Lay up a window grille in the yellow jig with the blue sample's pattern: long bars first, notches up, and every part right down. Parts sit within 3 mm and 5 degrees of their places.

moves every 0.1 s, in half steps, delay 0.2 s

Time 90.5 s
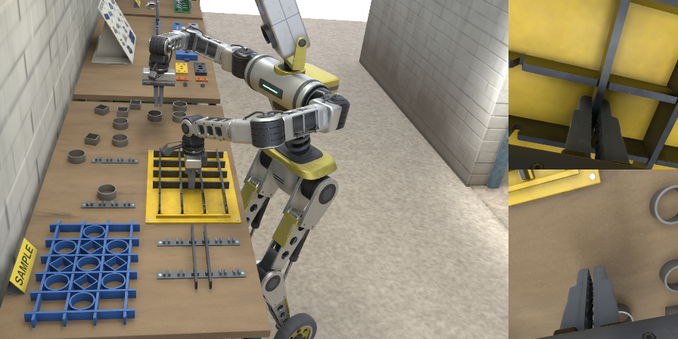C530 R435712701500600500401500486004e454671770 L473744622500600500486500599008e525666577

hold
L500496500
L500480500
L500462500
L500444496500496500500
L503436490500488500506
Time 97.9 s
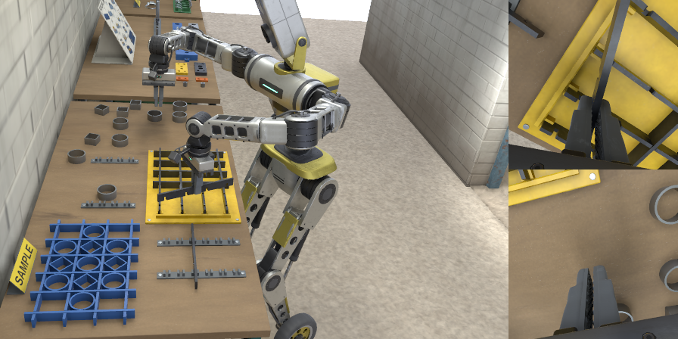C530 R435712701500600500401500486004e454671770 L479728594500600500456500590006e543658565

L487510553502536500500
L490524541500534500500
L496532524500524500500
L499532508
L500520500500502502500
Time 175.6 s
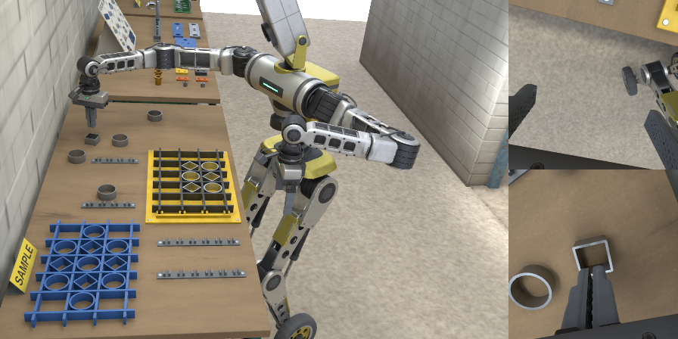C530 R379734687500600500402500518002e436679732 L540712565500600500486500599110e612666566

R500554500
R500536500
R500516500
R500506500500500500517
hold
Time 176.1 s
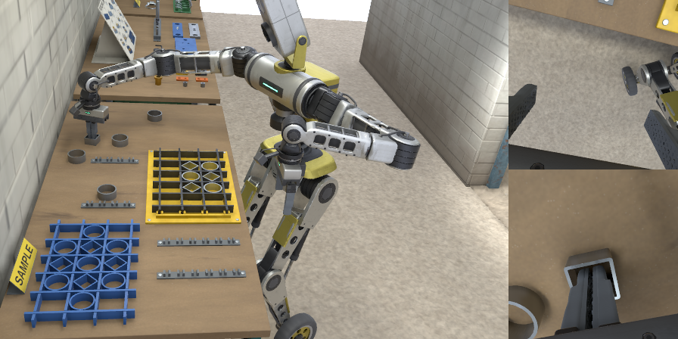C530 R379746687500600500402500518002e436683731 L540712565500600500486500599110e612666566

hold
hold
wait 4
R500482500
R500462500
R502444498
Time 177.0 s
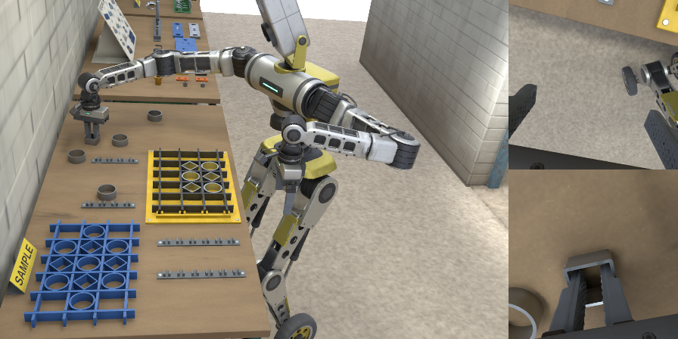C530 R379745687500600500402500518017e436683731 L540712565500600500486500599110e612666566

R507436495500502500500
R524436482500506500500
R543444468500510500500
R563466450500512500500
R578486439500514500500e500492504
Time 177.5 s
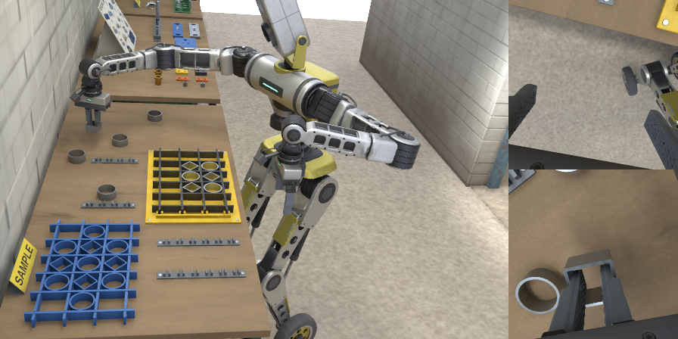C530 R384729683500600500402500522017e436678734 L540712565500600500486500599110e612666566

R587498434500514500500e498500496
R589498433500514500500e497506486
R591500431500514498500e496504478
R590500429500516498500e495504467
R589500431500516498500
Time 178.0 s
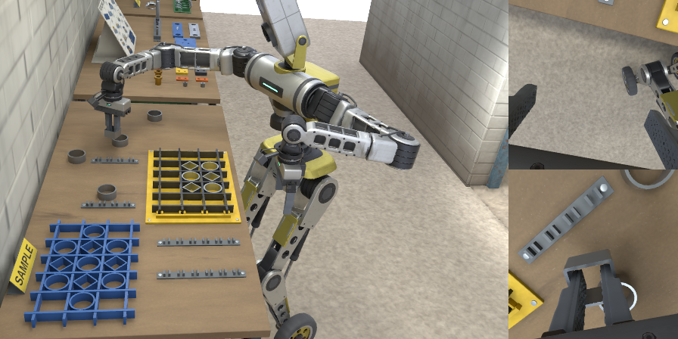C530 R406727666499600500406499534017e435678732 L540712565500600500486500599110e612667566

R589500431500516500500
R589500431498516500500
R591500431498514498500
R591500431500514498500
R589500431500516500500
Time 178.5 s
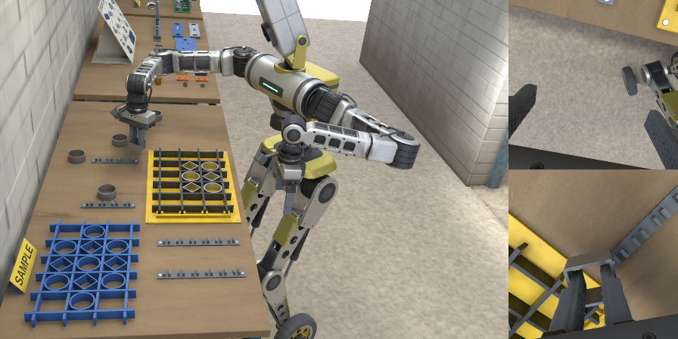C530 R430727647500600500412500547017e434680719 L540712565500600500486500599110e612666566

R587500432500516500500
R585500436500514500500
R569510449500512500500
R548520463500510500500
R524532480
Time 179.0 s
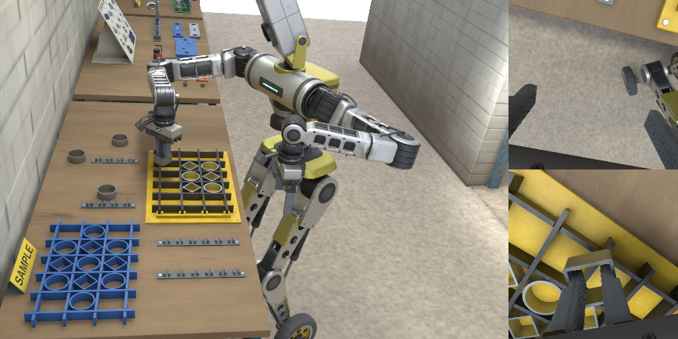C530 R453728630499600500418499558017e437682700 L540712565500600500486500599110e612666566

R509536493498502500500
R500524500
R500508500
hold
hold
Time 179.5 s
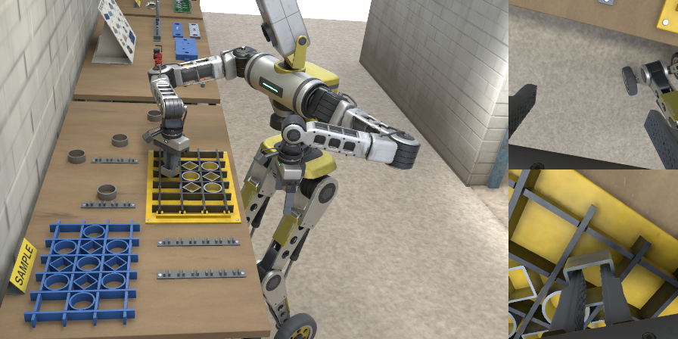C530 R456735628500600500420500560017e438685698 L540712565500600500486500599110e612666566

R500504502
R502508502
R502512502500502500500
R500514502
R500518502
R500522500
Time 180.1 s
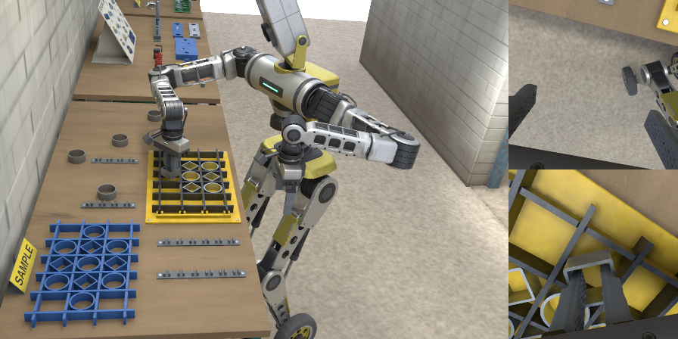C530 R456737628499600500421500561017e439687698 L540712565500600500486500599110e612666566

R500524500
R500522500
R500516500
R500512500
hold
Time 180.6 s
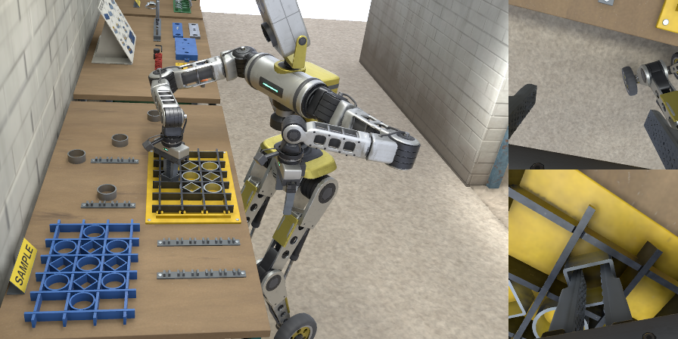C530 R456743628500600500421500561017e439689699 L540712565500600500486500599110e612666566

R500502500
hold
hold
R500500500500500500492
hold
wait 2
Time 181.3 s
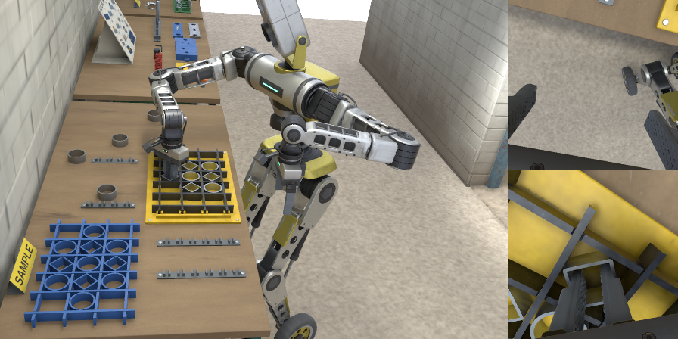C530 R456744628500600500421500561007e439690699 L540712565500600500486500599110e612666566

R500490500
R500474500
R498454500
R494438501500500500503
R477438508500502500500
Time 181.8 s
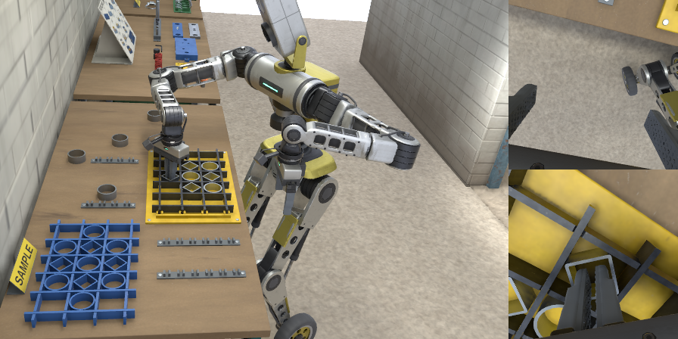C530 R456738628500600499421500561007e439687699 L540712565500600500486500599110e612666566

R452450515500506502500
R427470523498508502500
R411486527498508502500
R402498530498508504500
R398500532498510504500
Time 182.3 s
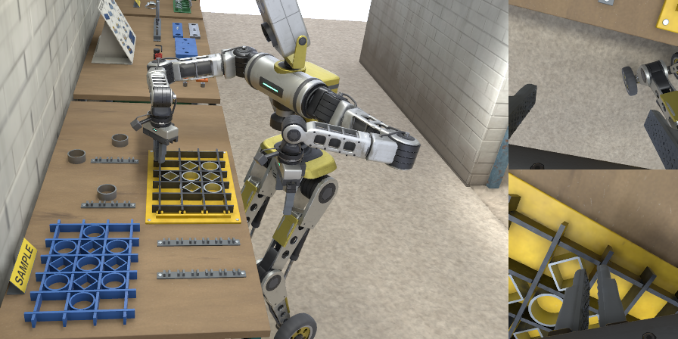C530 R442727633498600498424500565010e436681705 L540712565500600500486500599110e612666566

R396500534496510504500
R396500534496508504500
R396500532498508504500
R399498530498510504500
R398498532498510504500
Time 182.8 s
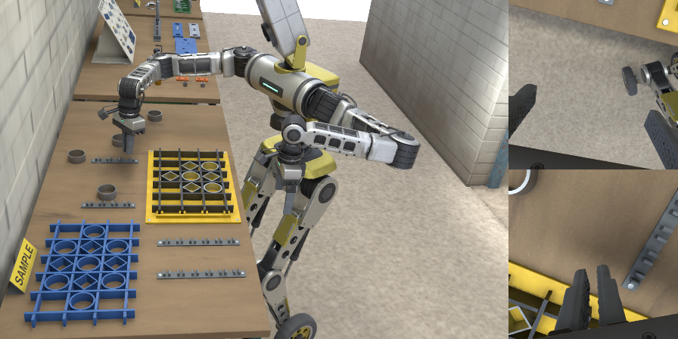C530 R414728642495600496429500571010e435680713 L540712565500600500486500599110e612666566

R396500534496508504500
R396502534496508504500
R396500532498510504500
R407500529498508504500
R421500522498506504500
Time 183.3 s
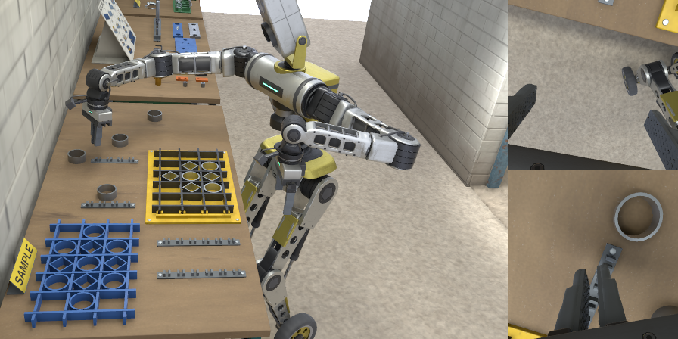C530 R387727651493600493436500577010e434678711 L540712565500600500486500599110e612666566

R444506517498506504500
R471512507
R490514501
hold
hold
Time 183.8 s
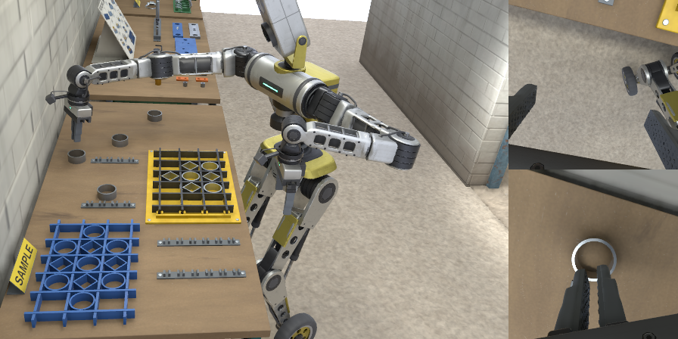C530 R374729655491599492439501579010e435676704 L540712565500600500486500599110e612666566

R500500500
hold
R500510500
R504528500
R504548502
R500564502502498500500
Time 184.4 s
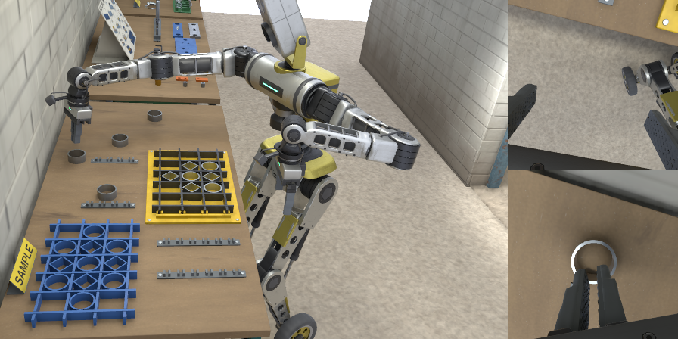C530 R374731655490599492439500579010e436678705 L540712565500600500486500599110e612666566

R498562498
R498546496
R498526498
R498510500
R500502500500500500521
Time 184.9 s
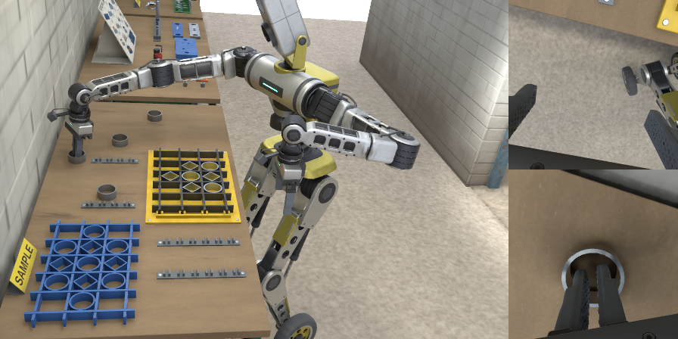C530 R374745655491599493438500579010e437683701 L540712565500600500486500599110e612666566

hold
hold
hold
hold
hold
hold
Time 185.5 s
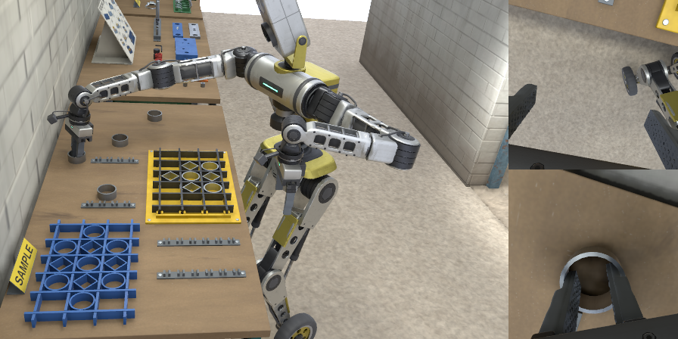C530 R374746655490599493438500579028e437683701 L540712565500600500486500599110e612666566

hold
R500482500
R500462500
R500444498
R506438497
R523438486
R547444476
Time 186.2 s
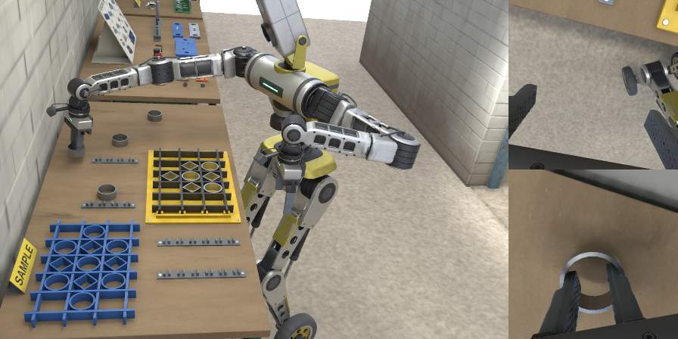C530 R374735654490599493438500579028e436679704 L540712565500600500486500599110e612666566

R570464467
R585484458
R595498451
R600500448
R600500448498500500500
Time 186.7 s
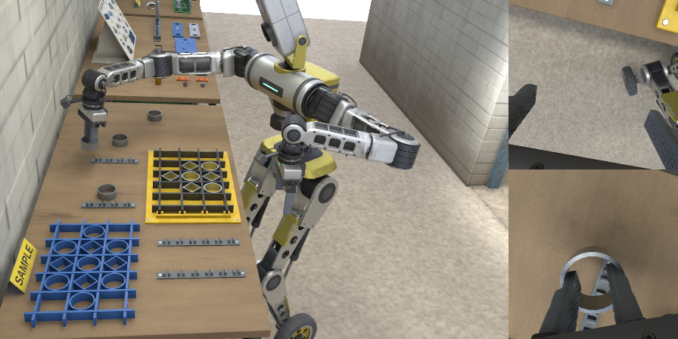C530 R393727645490599493438499579028e435678711 L540712565500600500486500599110e612666566

R599500450
R601500450
R602500448
R600500448
R597500449
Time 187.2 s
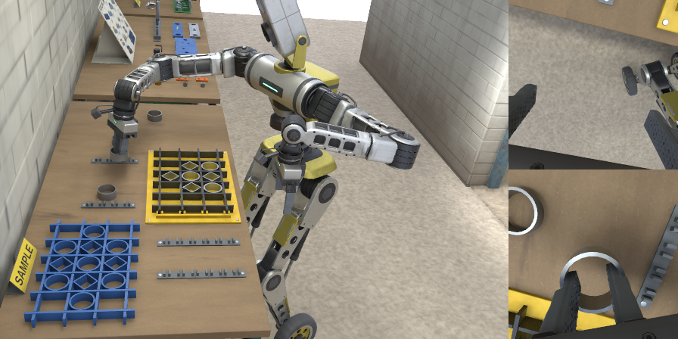C530 R420727631490599492438500579028e435680706 L540712565500600500486500599110e612666566

R597500449
R599500450
R597498449
R593500453
R574510463
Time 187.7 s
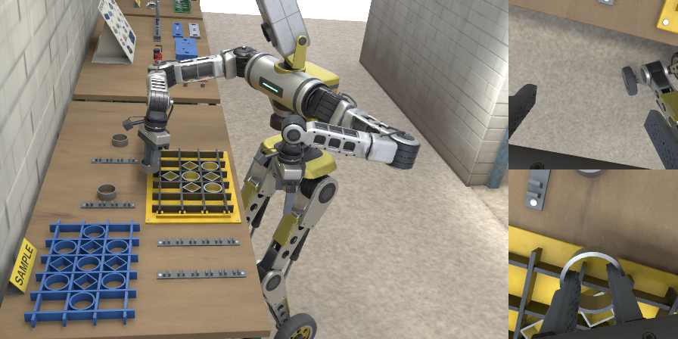C530 R446728617490599492438500579028e440682692 L540712565500600500486500599110e612666566

R553522473
R525532486
R509534495
R500522500
R500508500
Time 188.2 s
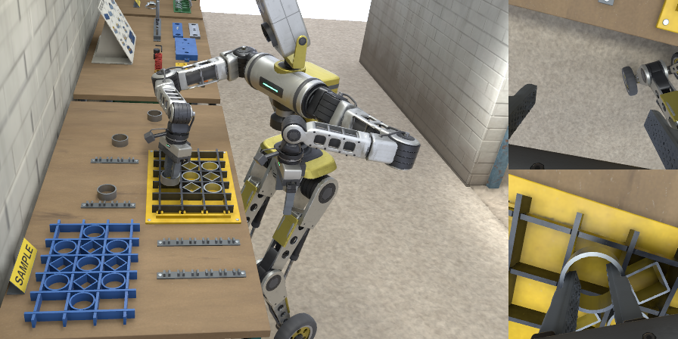C530 R458734611490599492438500579028e444685685 L540712565500600500486500599110e612666566

hold
hold
R502504502
R502508502500502500500
R502512502
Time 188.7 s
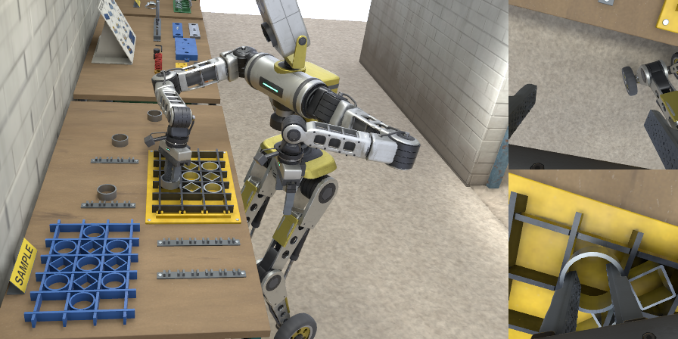C530 R458735611490599492438500579028e444686685 L540712565500600500486500599110e612666566

R500514500
R500518500
R500520500
R500522500
R500522500
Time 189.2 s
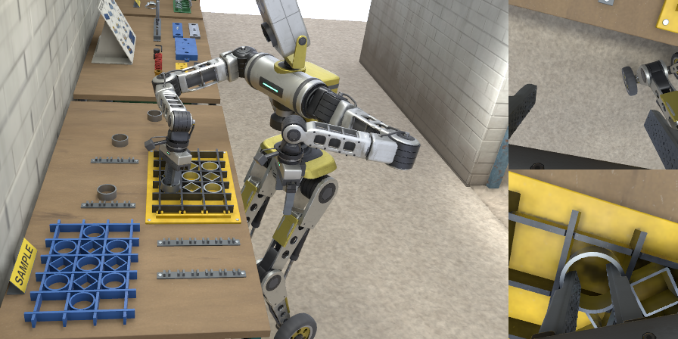C530 R458739612490599492439500579028e444688685 L540712565500600500486500599110e612666566

R500518500
R500512500
hold
hold
R500500500500500500490
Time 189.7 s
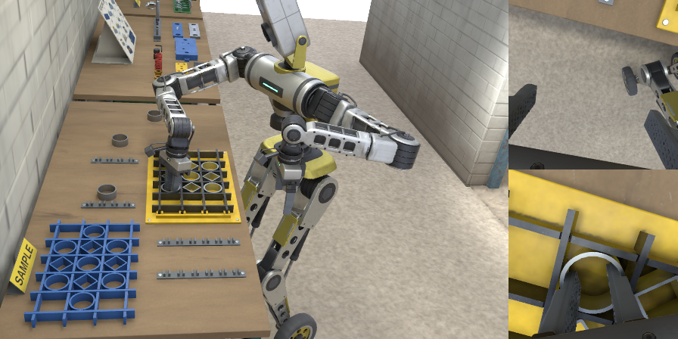C530 R458743612490599492439500579028e445690685 L540712565500600500486500599110e612666566

R500500500500500500490
R500500500500500500492
R500500500500500500495
hold
hold
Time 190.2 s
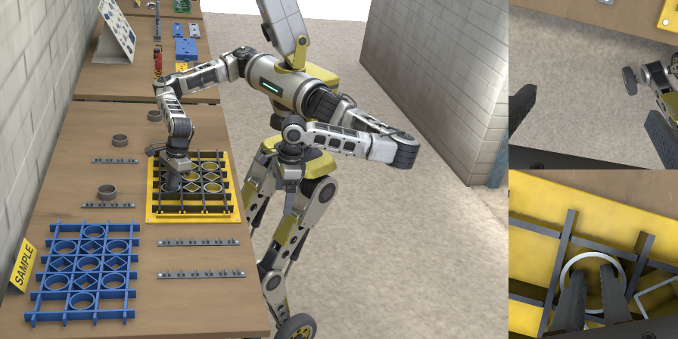C530 R458743612490599492439500579011e445690685 L540712565500600500486500599110e612666566

R500498500
R500482500
R500462502
R499442506
R497434514500500498497
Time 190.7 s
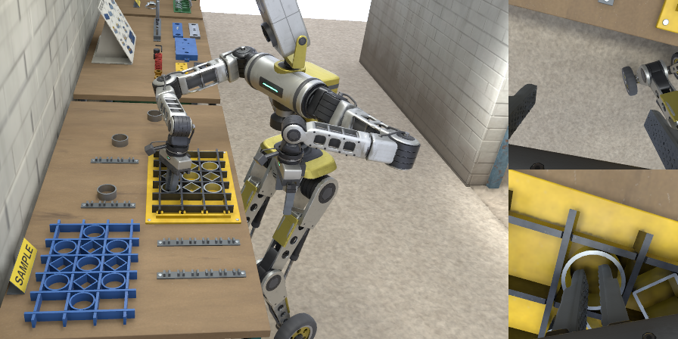C530 R458740612490599492439500579013e444688685 L540712565500600500486500599110e612666566

R490444539502500498500
R483462567
R477480590502500498500
R474494602
R473502608502500496500
